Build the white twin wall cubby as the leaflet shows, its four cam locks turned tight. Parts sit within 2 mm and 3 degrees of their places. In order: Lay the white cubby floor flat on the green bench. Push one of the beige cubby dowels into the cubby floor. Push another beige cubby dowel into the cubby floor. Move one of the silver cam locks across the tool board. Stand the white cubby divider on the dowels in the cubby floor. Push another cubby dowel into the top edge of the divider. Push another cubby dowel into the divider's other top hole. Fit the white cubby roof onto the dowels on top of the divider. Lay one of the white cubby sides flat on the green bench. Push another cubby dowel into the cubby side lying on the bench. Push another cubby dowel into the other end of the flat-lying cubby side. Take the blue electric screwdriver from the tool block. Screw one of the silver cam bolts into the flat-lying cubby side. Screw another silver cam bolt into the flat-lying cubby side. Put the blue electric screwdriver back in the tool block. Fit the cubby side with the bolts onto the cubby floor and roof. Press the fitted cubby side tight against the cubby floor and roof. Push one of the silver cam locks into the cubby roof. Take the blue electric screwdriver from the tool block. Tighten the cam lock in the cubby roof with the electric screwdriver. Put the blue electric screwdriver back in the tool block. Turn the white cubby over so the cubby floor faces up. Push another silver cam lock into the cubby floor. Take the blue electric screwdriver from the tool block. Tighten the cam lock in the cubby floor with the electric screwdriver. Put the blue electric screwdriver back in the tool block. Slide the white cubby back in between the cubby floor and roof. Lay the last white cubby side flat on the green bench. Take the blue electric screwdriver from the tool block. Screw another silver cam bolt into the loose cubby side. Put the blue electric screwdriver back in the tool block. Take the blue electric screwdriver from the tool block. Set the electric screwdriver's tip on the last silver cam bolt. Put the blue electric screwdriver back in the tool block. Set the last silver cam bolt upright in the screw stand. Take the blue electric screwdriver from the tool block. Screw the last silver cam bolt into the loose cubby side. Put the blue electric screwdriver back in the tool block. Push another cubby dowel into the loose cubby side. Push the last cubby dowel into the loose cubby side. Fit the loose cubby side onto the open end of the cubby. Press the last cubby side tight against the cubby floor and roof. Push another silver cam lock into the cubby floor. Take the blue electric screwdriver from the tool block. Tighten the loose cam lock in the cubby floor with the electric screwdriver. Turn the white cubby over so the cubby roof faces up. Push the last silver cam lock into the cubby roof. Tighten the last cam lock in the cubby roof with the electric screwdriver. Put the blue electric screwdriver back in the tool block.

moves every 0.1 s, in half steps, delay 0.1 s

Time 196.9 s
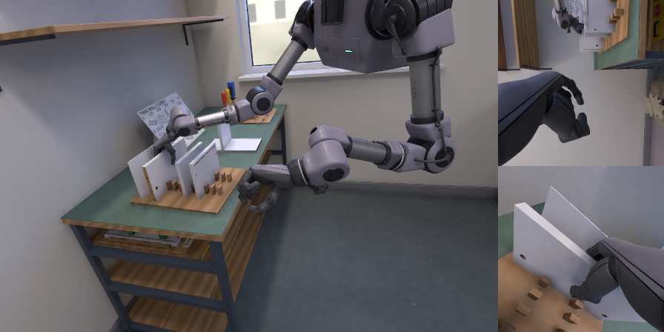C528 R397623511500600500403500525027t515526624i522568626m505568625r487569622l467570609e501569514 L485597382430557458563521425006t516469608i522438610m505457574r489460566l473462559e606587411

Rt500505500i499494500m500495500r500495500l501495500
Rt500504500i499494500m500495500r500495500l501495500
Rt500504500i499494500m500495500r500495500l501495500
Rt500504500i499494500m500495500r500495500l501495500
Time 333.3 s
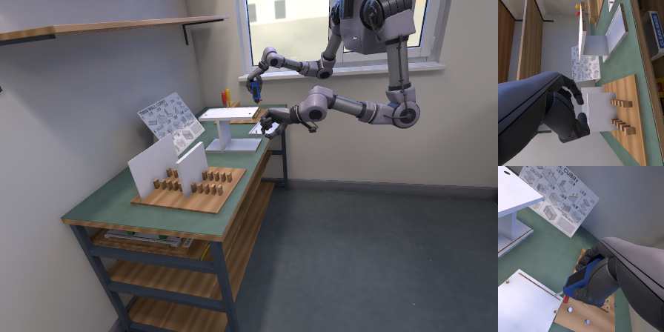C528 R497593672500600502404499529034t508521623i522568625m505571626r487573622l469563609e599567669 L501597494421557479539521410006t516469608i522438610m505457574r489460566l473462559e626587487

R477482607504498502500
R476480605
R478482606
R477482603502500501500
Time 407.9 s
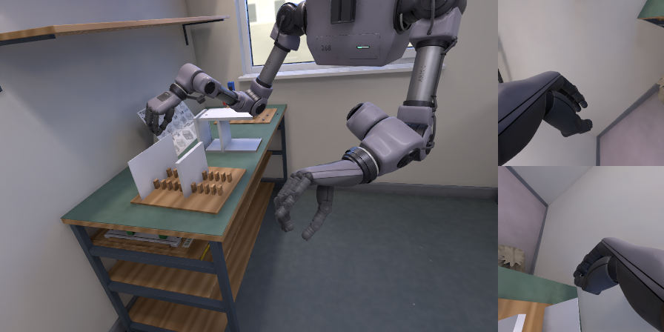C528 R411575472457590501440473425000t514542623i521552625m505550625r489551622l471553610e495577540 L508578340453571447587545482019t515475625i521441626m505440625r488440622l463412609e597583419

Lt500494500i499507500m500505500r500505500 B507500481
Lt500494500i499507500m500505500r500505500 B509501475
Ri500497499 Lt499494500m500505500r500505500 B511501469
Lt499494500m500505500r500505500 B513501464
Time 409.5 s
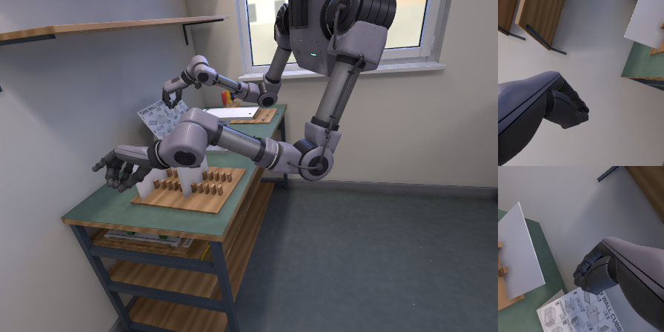C528 R404575563466590526407472475000t515542623i521552625m505550625r489551622l471553610e512577568 L404578399431571485560545434000t514461625i520452625m505450625r489449622l463412609e522583410

Li500498500 B532499414
B532499414
B531500414
B531500414
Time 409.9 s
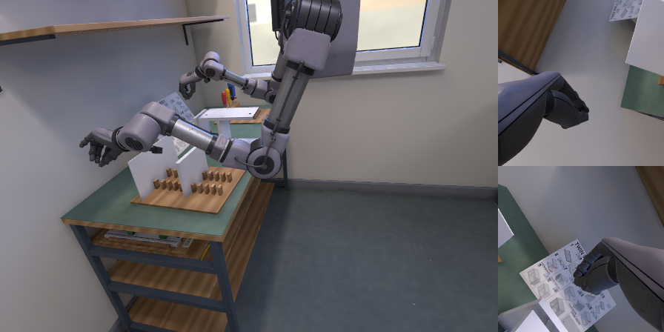C528 R418574598474590534404472499000t515542623i521552625m505550625r489551622l471553610e524577575 L375578440429571504541545421000t514461625i520452625m505450625r489449622l463412609e492583420

B531500413
B531500415
B531499414
Lt501497498 B530499417
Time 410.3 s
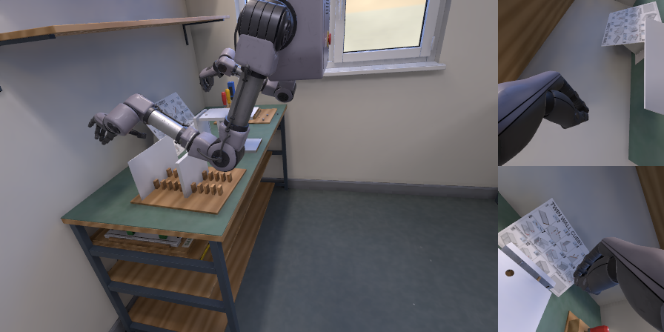C528 R440575628484590539407472524000t515542623i521552625m505550625r489551622l471553610e537577579 L358578487433571522519545413000t514461625i520452625m505450625r489449622l463412609e466583437

B529500420
Lt501496498i500499500 B529500421
Lm500500499 B528500423
B527500426
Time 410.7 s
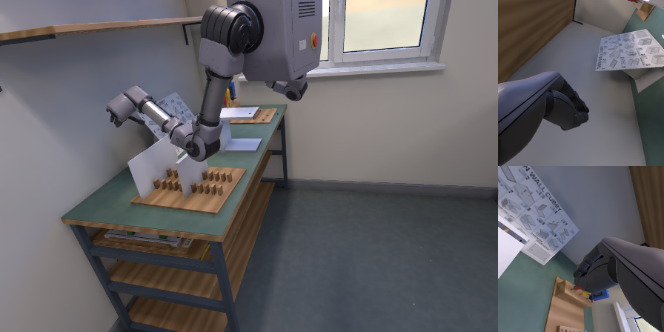C528 R467575651493590542415472546000t515542623i521552625m505550625r489551622l471553610e549577580 L354578532440571537498545411000t514462624i520452625m505451625r489449622l463412609e447583458

Li500498500 B525500430
Li500498500 B524501434
Rt500502499 Li500498500 B523501439
Li500498500 B522500442
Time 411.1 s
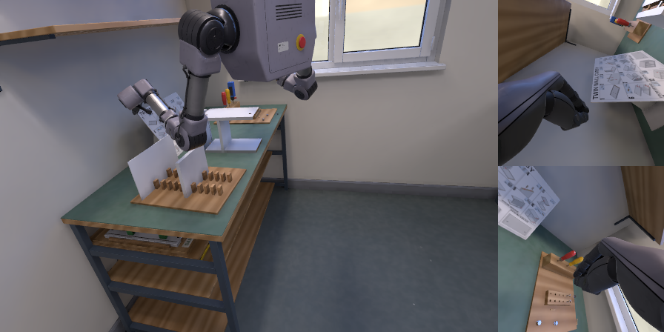C528 R493575663502590543426473561000t515542623i521552625m505550625r489551622l471553610e559577578 L359578570448571548480545413000t514462624i520452625m505450624r489449622l463412609e435583479

Li500498500 B520500446
Li500498500 B517500451
Li500498500 B515501457
Li500498500 B514501462
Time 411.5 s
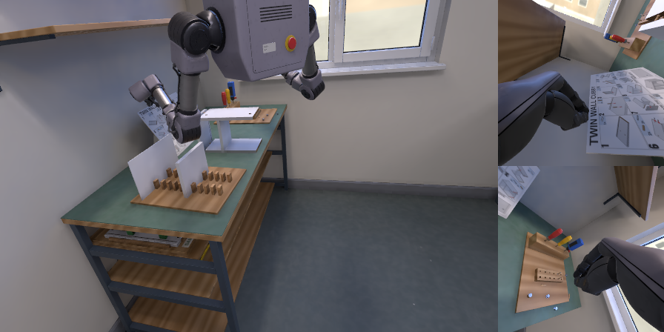C528 R514575670508590542436473572000t514541623i521551625m505550625r489551622l471553610e566577575 L367578597456571555467545417000t514462624i520452625m505450624r489449622l463412609e429583496

Li500498500 B512501468
Li500498500 B509500475
Li500498500 B507500480
Li500498500 B505500486
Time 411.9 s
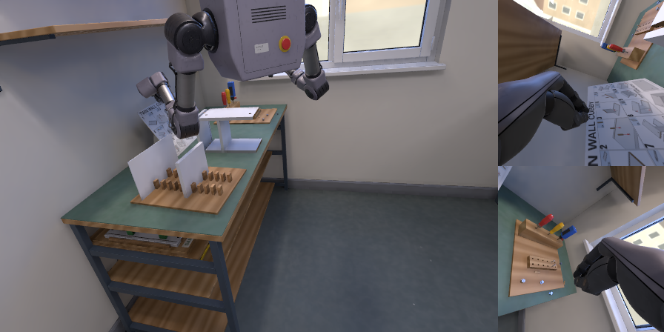C528 R525575672512590541442473577000t514541623i521551625m505550625r489551622l471553610e570577574 L373578612461571559461545420000t514462624i520452625m505450624r489449622l463412609e427583506

Rt501503499 B503500492
hold
hold
hold
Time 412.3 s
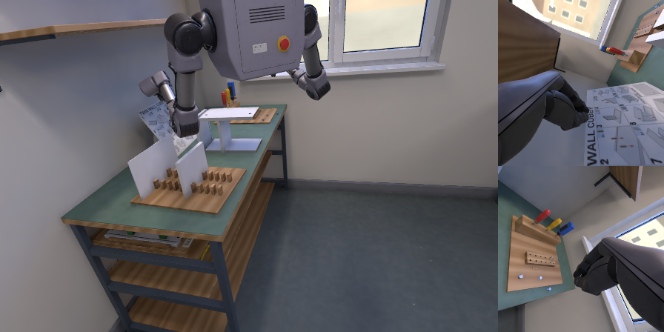C528 R527575672513590541443473578000t515541623i521552625m505550625r489551622l471553610e571577573 L375578614462571560460545420000t514462624i520452625m505450624r489449622l463412609e427583507

hold
Lt501496499i500497500
Li500497500
Li500497500
Li500498500
Li500498500
Li500498500
R495512496496496498500 L506508500498500495500i500498500
R485542489488484497500 L520530499495504481500
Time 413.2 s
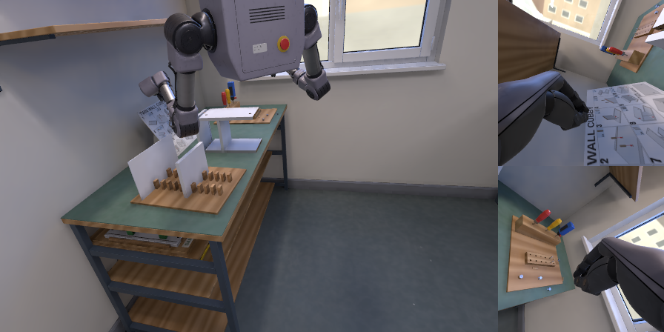C528 R527575672513591540442474577000t515541623i521552625m505550625r489551622l471553610e570577573 L375579614463571559460545420000t514462624i521452625m505450624r489449622l463412609e427583507

R475570481481476499500 L530550500491506470500t500497499
R474580474478472500500 L535556499489506465500
R471580471480470501500 L536556502487506462500
R470576468482468501500 L534556501489506463500
